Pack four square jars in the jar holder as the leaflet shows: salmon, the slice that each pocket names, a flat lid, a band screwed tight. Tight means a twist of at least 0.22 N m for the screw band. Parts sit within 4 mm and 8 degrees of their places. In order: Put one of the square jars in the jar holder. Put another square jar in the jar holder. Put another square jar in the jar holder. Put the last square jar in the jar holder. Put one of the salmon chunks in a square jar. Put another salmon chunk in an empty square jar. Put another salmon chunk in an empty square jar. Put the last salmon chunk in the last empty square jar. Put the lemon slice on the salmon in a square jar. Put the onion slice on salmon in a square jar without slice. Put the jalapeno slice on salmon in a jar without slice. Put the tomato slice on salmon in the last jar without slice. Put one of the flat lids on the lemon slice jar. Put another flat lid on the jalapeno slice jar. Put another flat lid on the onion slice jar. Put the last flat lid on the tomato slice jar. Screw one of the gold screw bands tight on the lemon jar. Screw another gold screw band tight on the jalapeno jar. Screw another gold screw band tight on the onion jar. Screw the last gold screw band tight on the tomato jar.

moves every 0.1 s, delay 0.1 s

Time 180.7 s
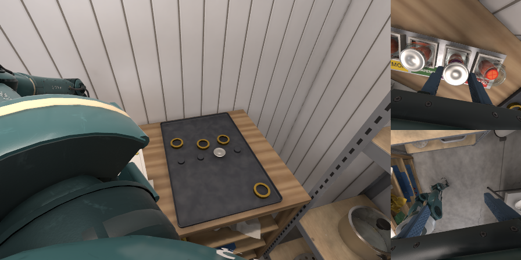C543 R583554159500600500533500406110e531525113 L399634391500600501581500558051e406544324 E550542

L501510500
L500509500
hold
L500501500500500500510
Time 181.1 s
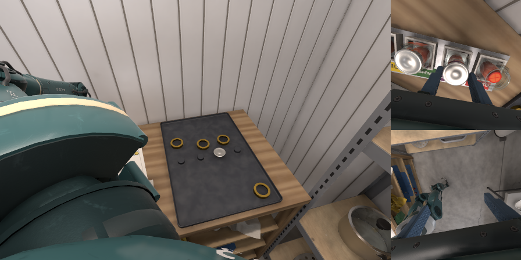C543 R583554159500600500533500406110e531525113 L399638391500600500581500558051e408545327 E550542

hold
hold
hold
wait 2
L500492500
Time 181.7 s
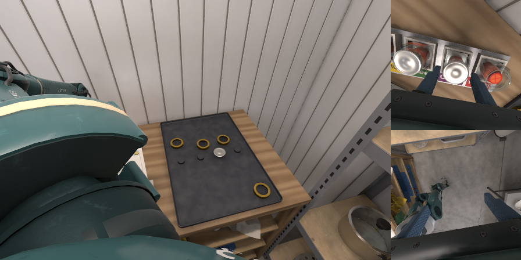C543 R583554159500600500533500406110e531525113 L399638391500600500581500558061e408545327 E550542

L503484500
L517480499
L532479499500500500507
L544487499e496496494
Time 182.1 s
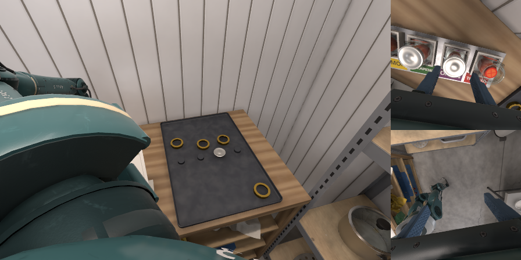C543 R583554159500600500533500406110e531525113 L403633391500600500582500558061e406543324 E550542

L550496499
L552500499
L552501498
L553500498
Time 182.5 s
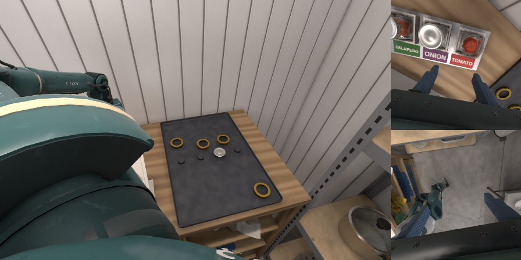C543 R583554159500600500533500406110e531525113 L424629390500600500581501558068e406541324 E550542

L553500498
L552500499
L552500499
L553501498
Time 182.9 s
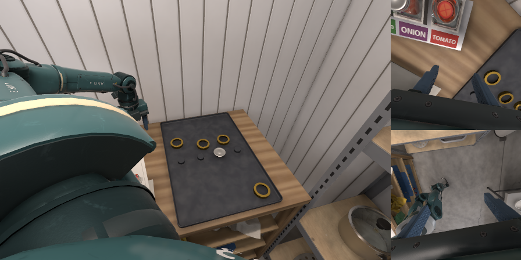C543 R583554159500600500533500406110e531525113 L447629388500600500581500558068e412541330 E550542

L552500498501500500500
L552500499
L552500499
L553500498
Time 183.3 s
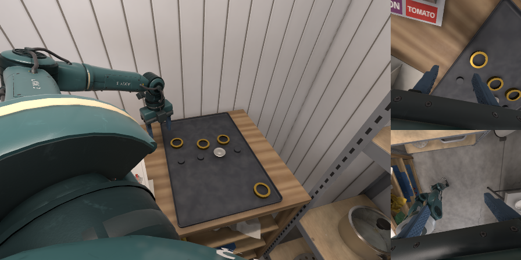C543 R583554159500600500533500406110e531525113 L470629387500600500581500558068e421544339 E550542

L552500499e532503520
L553500499e536501519
L553500499e538503517
L551503498e541504516
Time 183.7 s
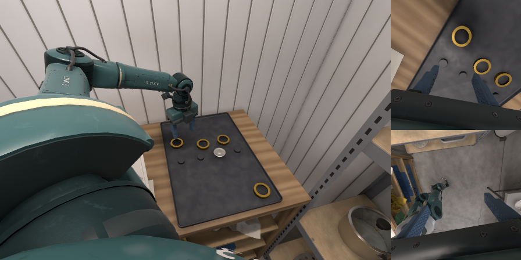C543 R583554159500600500533500406110e531525113 L494629386500600500581500558068e436546347 E550542

L550507498
L550513499
L547521499
L537530499
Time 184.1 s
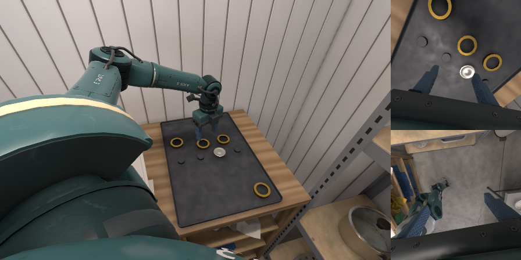C543 R583553159500600500533500406110e531525113 L514631385500600500581500558068e455548353 E550542

L526536499
L514531500
L505521500
L500510500
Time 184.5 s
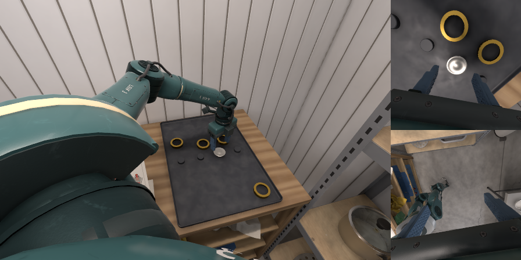C543 R583553159500600500533500406110e531525113 L529646384500600499581501558068e470556353 E550542

L500503500
hold
hold
L500508500
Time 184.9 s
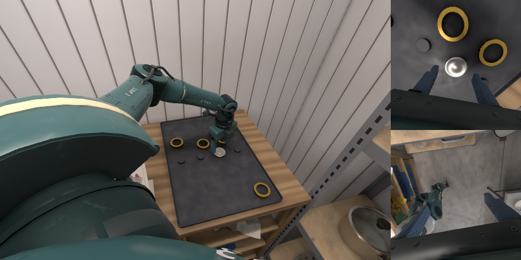C543 R583553159500600500533500406110e531525113 L529649384500600500581500558068e471557353 E550542

L501516500
L501519500
L501516500
L500509500
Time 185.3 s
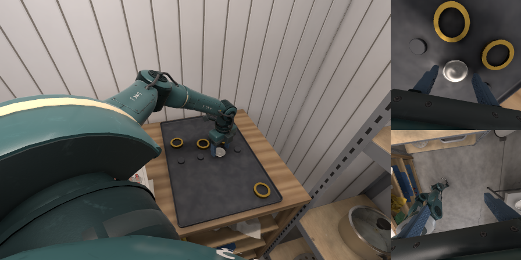C543 R583553159500600500533500406110e531525113 L530655384500600500581500558068e474560352 E550542

hold
hold
L500500499500500500481
hold
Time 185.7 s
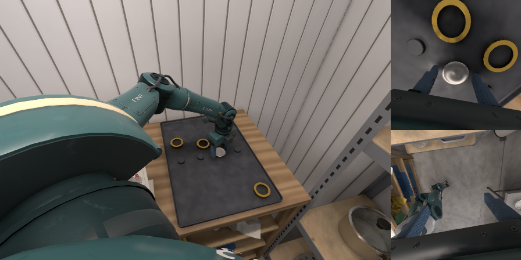C543 R583553159500600500533500406110e531525113 L530657384500600500581500558067e475562351 E550542

hold
hold
L500498501
L500491500
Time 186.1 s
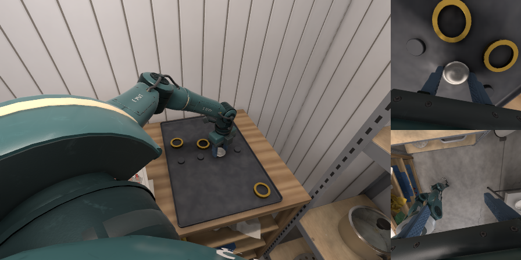C543 R583553159500600500533500406110e531525113 L530657384500600500581500558051e475562351 E550542

L500484500500500500497
L500481500
L500482500
L500489500
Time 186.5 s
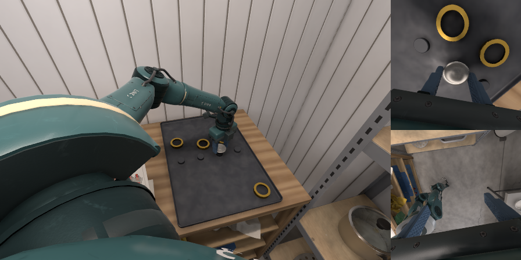C543 R583553159500600500533500406110e531525113 L530650384500600500581500558051e472558352 E550542

hold
hold
hold
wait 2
L499492500
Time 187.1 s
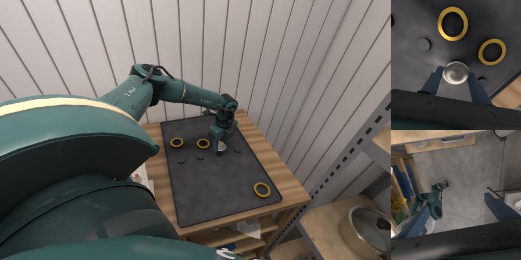C543 R583553159500600500533500406110e531525113 L530648384500600500581500558051e471557353 E550542

L497482501
L488471502
L476466503500499500500
L465470506500498500500
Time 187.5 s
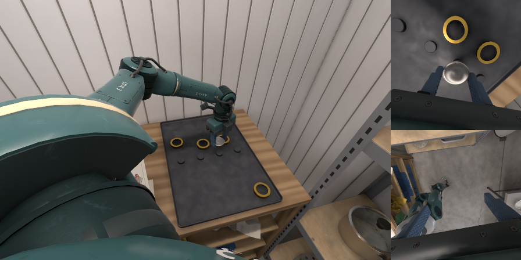C543 R583553159500600500533500406110e531525113 L526638385500600500581500558051e466553354 E550542

L456478507499498500500
L451486508499498500500
L448492508500498500500
L448497508500498500500
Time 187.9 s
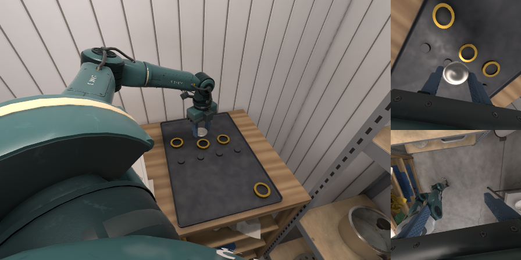C543 R583553159500600500533500406110e531525113 L506630389500600500579500561051e448547352 E550542

L449499508499497500500
L448500508
L448501508500498501500
L448500508500497501500
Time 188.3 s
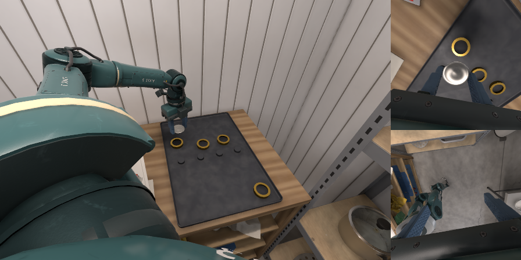C543 R583553159500600500533500406110e531525113 L483629393500600500577500563051e433546346 E550542

L448500509500497500500
L448500508500498500500
L449500508500498500500
L448500508500497500500
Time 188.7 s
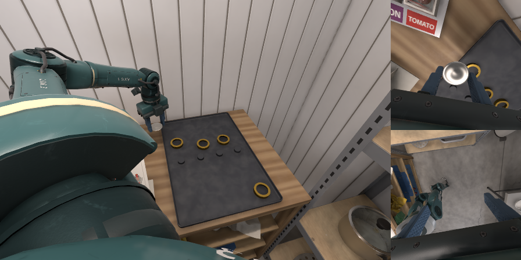C543 R583553159500600500533500406110e531525113 L463629396500600500575500566051e422544340 E550542

L448501508
L448501508500498501500
L449502508500497501500
L451504508500497500500
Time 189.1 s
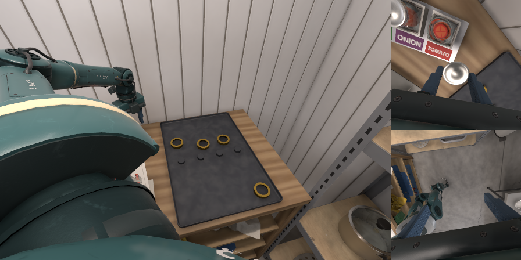C543 R583553159500600500533500406110e531525113 L437630401500600500572500569051e417543336 E550542

L454506508
L466508506501499500500
L481509503
L492506502
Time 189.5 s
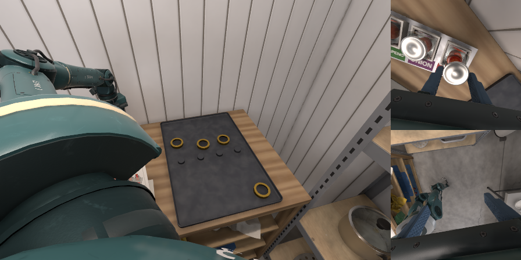C543 R583553159500600500533500406110e531525113 L419633404500600500570500571051e418543336 E550542

hold
hold
L501505499
L502511499
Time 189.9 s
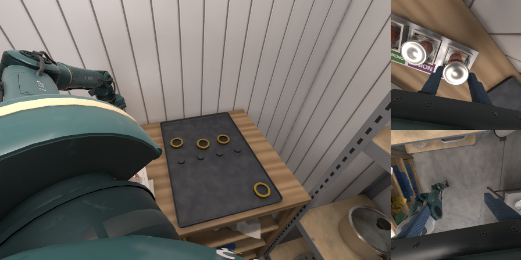C543 R583553159500600500533500406110e531525113 L418634404500600500570500571051e419544337 E550542

L502512499
L501510500
hold
L500501500500500500510
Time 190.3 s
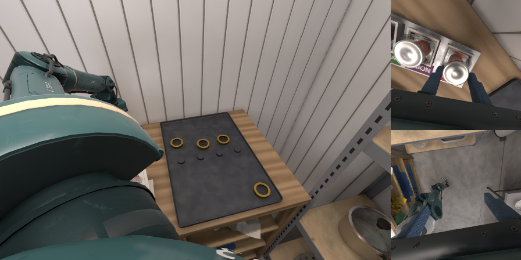C543 R583553159500600500533500406110e531525113 L419639404500600500570500571051e421545339 E550542

hold
hold
hold
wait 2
L501492500
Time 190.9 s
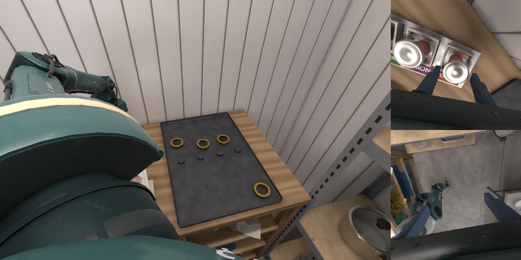C543 R583553159500600500533500406110e531525113 L419639404500600500570500571061e421545339 E550542

L504484499499498500500
L518479498499494500500
L534480498500489500513
L545488499500486500500
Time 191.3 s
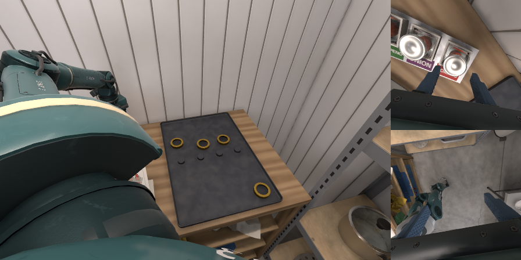C543 R583553159500600500533500406110e531525113 L423633403500600500567500574061e418543337 E550542

L552496499500484500500
L554500498500483500500
L554501497500482500500
L554503498500482500500
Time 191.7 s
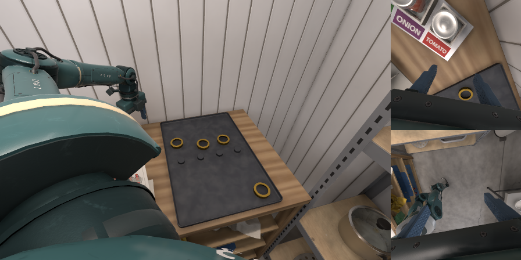C543 R583553159500600500533500406110e531525113 L444629402500600500548500588074e420543338 E550542

L553506498500483500500
L552512498500483500500
L548520498500484500500
L540530498500487500500e531511515
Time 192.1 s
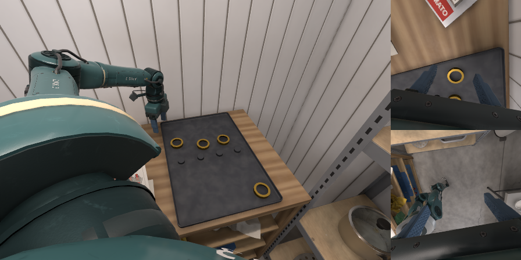C543 R583553159500600500533500406110e531525113 L468632401500600500523500597074e429547344 E550542

L528536499500491500500
L516531501501495499500
L506523500
L501511500
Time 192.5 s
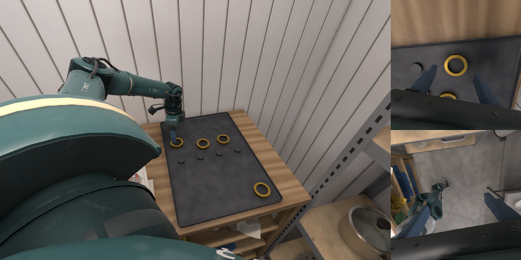C543 R583553159500600500533500406110e531525113 L481646400500600500508500600074e441552349 E550542

L500503500500500500500
hold
hold
L500506499
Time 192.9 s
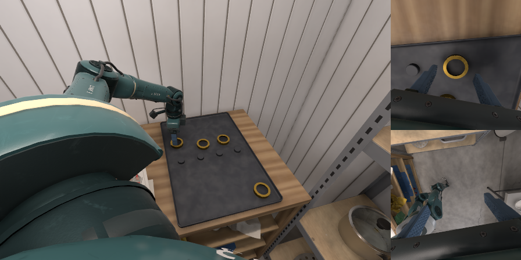C543 R583553159500600500533500406110e531525113 L482649400500600500508500600074e443554349 E550542

L500512499
L500516500
L500517500500500500496
L500515500
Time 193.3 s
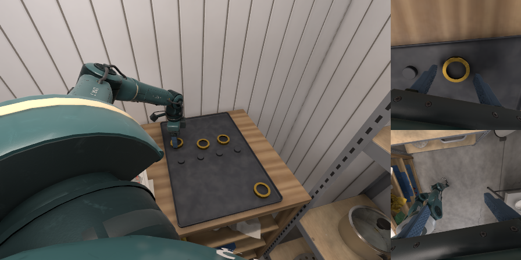C543 R583553159500600500533500406110e531525113 L482654400500600500508500600074e445556350 E550542

L500510500
L500505501
hold
hold
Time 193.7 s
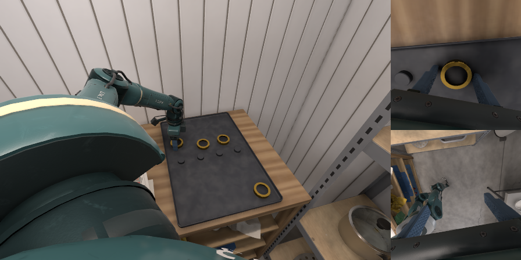C543 R583553159500600500533500406110e531525113 L482658400500600500508500600070e448559350 E550542

L500500500500500500476
hold
hold
hold
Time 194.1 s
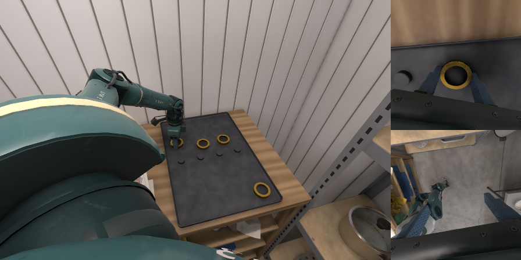C543 R583553159500600500533500406110e531525113 L482658400500600500508500600057e448559350 E550542

L500499499
L500492499
L500484500
L500480500
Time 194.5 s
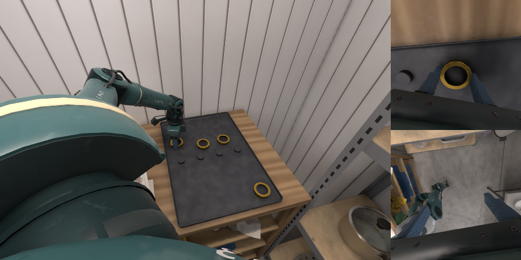C543 R583553159500600500533500406110e531525113 L482657400500600500508500600056e447558350 E550542

L500481500
L500489501
L500497500
hold
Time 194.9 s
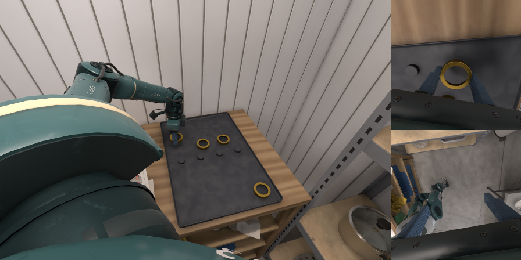C543 R583553159500600500533500406110e531525113 L482650400500600500508500600056e443554349 E550542

hold
L499492500
L497482499500499500500
L490470496500495500500
L481462493500491500500
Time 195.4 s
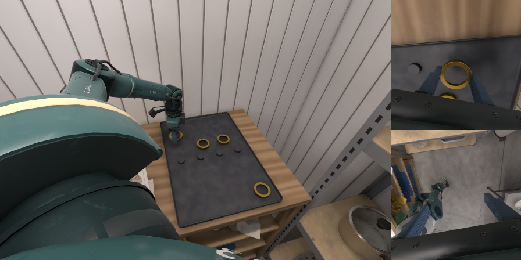C543 R583553159500600500533500406110e531525113 L481647400500600500508500600056e441552349 E550542

L468465490500486500500
L459474486499482500500
L453483484499479500500
L451490484500478500500
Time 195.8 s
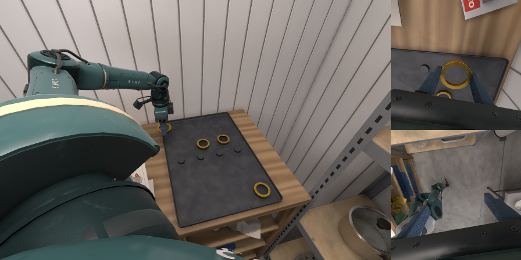C543 R583553159500600500533500406110e531525113 L468631396500600500487500599056e425545342 E550542

L450496484500477500500
L450499483499477500500
L449500483499477500500e475492473
L449500484500478500500e478493473
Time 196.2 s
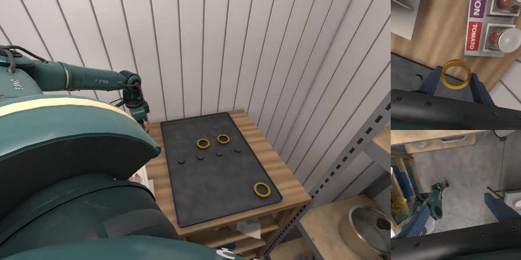C543 R583553159500600500533500406110e531525113 L446628389500600500453500588056e412540330 E550542

L449500484500478500500e481492474
L449500483500477500500e484494477
L450500484500477500500e486494477
L450500484500478500500e488495478
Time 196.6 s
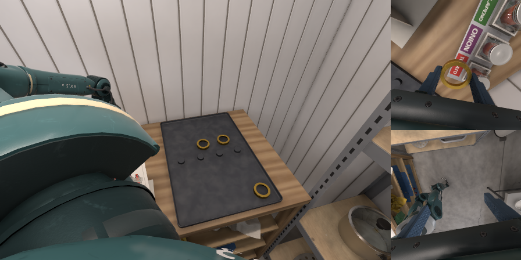C543 R583554159500600500533500406110e531525113 L423629382500600500425500567056e403537319 E550542

L449500484500478501500e490497481
L449500483500477501500e491498481
L450500484500477500500e493499484
L450500484500478500500e494502487
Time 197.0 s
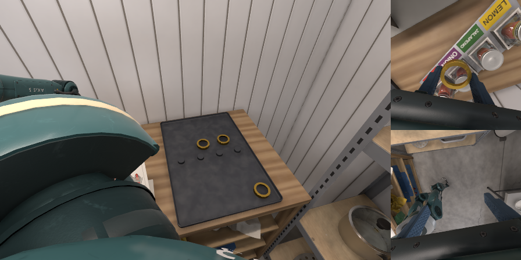C543 R583553159500600500533500406110e531525113 L402628376500600500409500541056e398535310 E550542

L449500483500478500500e495503489
L450501483500478500500e496506491
L451503484500478501500e497511494
L455505486500479501500
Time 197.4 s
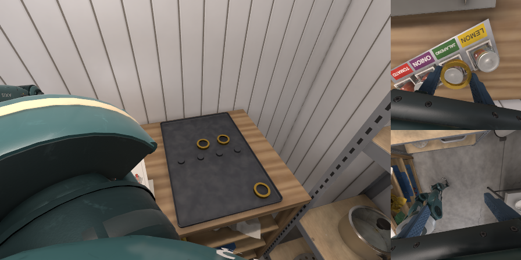C543 R583554159500600500533500406110e531525113 L377629368500600500400500503056e395537305 E550542

L467506489500485500500
L480507493500491500500
L491504497
L498501500
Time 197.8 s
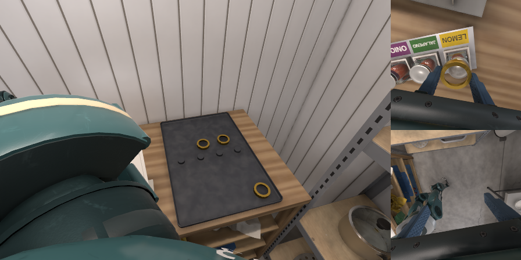C543 R583553159500600500533500406110e531525113 L362631363500600500402500478056e395543305 E550542

hold
hold
L499504501
L498509502
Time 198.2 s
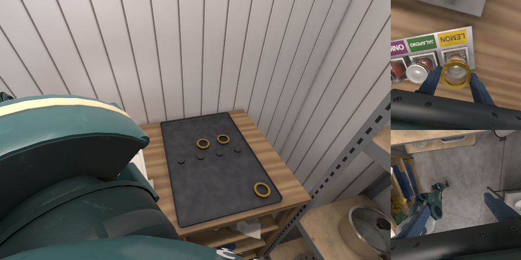C543 R583553159500600500533500406110e531525113 L361632363500600500402500478056e395543305 E550542

L499511502
L499509501
L499505500
hold
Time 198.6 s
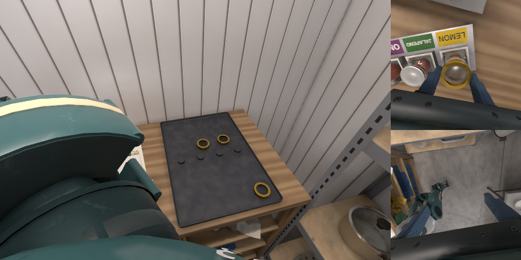C543 R583553159500600500533500406110e531525113 L360636364500600500402500478056e396546307 E550542

L500500500
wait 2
L500502500
L500504500
L500504501
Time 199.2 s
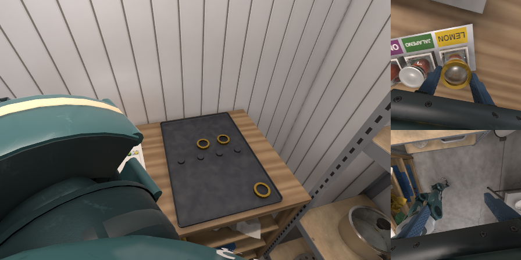C543 R583553159500600500533500406110e531525113 L360637364500600500402500478056e396547307 E550542

L500503500
hold
L500501500
L500502500
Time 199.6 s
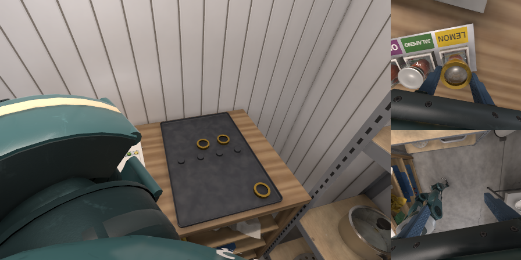C543 R583553159500600500533500406110e531525113 L360638364500600500402500478056e397548308 E550542

L500503500
hold
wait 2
L500501500
L500502500
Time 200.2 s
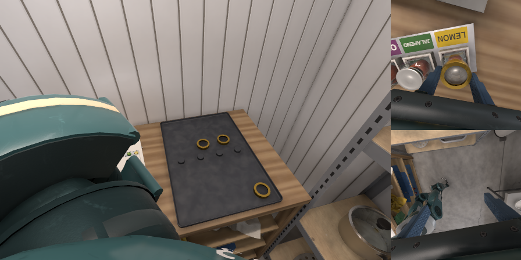C543 R583553159500600500533500406110e531525113 L360638364500600500402500478056e397549308 E550542

L500503500
L500503500500501500500
L500502500500510500500
L500502500500522500500
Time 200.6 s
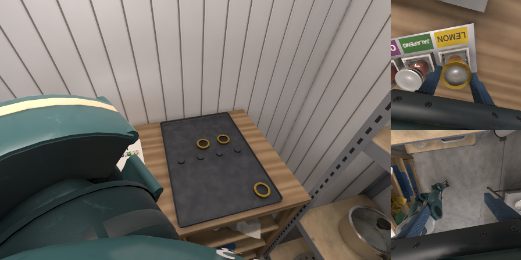C543 R583553159500600500533500406110e531525113 L360639364500600500402500479056e397549308 E550542

L500502500500536500500
L500503500500548500500
L500503501500554500500e500507496
L500503501500555500500
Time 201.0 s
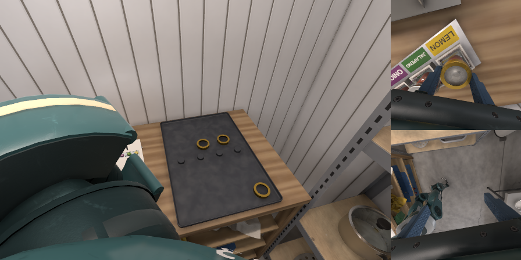C543 R583553159500600500533500406110e531525113 L360639364500600500405500530056e397550308 E550542

L500503500500555499500
L500503500500554500500
L500503501500555500500
L500503501499555499500
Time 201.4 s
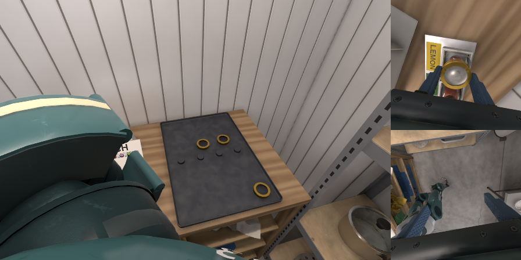C543 R583554159500600500533500406110e531525113 L360639364500600500449500586056e396552307 E550542

L500503501500555500500e500507498
L501503500500555500500
L501503500500555500500
L500503500499555499500
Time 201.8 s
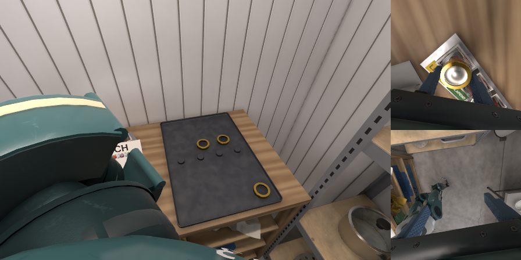C543 R583554159500600500533500406110e531525113 L360640364500600500539500592056e396554306 E550542

L500503500499555499500
L501503501500555500500
L501503501500555500500e500506497
L501503500500555499500
